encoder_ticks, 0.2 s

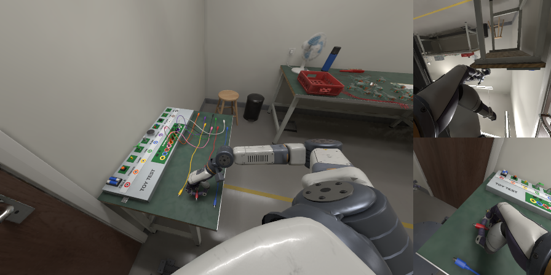R joints 35 61 -65 119 83 -44 -6, 359 -127 777, -32 23 -92, 57 82 1, 0, tips 18 35 106, 19 56 107, 7 44 67, -9 40 60, -21 40 54. L joints -41 13 11 54 144 -106 56, 92 277 676, 68 -20 70, -24 85 47, 96, tips 15 12 123, 21 -106 124, 4 -106 125, -13 -107 122, -28 -104 102. Torso joints 660. Base. Head -30 44. Camera 121 -41 1375, 62 -35 -70, -50 -87 0
2442,2740,1305,3399,2993,1551,1980,0,18,35,106,19,56,107,7,44,67,-9,40,60,-21,40,54,1580,2195,2176,2659,3688,836,2691,96,15,12,123,21,-106,124,4,-106,125,-13,-107,122,-28,-104,102,660,0,0,2048,1710,2554

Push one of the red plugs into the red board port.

2527,2717,1332,3437,2886,1487,2037,0,18,37,104,19,53,105,7,44,64,-10,41,58,-21,40,53,1580,2195,2176,2658,3688,837,2691,96,15,12,123,21,-106,124,4,-106,125,-13,-107,122,-28,-104,102,660,0,0,2048,1711,2554
